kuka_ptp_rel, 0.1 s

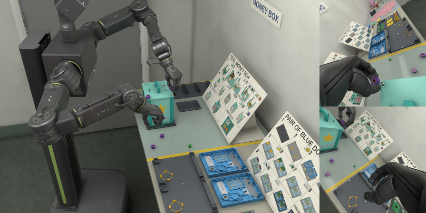R joints 117 91 -107 123 92 -62 5, 433 -329 259, 0 0 -100, 88 48 0, 22, tips 13 21 105, 20 56 105, 5 56 105, -8 34 55, -18 33 50. L joints 112 31 -116 110 78 -39 42, 505 9 211, 0 0 -100, -70 71 0, 13, tips 12 -26 104, 20 -51 105, 5 -52 105, -8 -36 47, -18 -35 43. Torso joints 730. Base. Camera 523 -1386 1092, -5 82 -58, 100 5 -2

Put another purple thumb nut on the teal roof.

L: PTP_REL {A1 -0.46, A2 -0.05, A3 -0.17, A4 0.04, A5 -0.83, A6 0.20, A7 0.49}
L: GRIP(0.0)
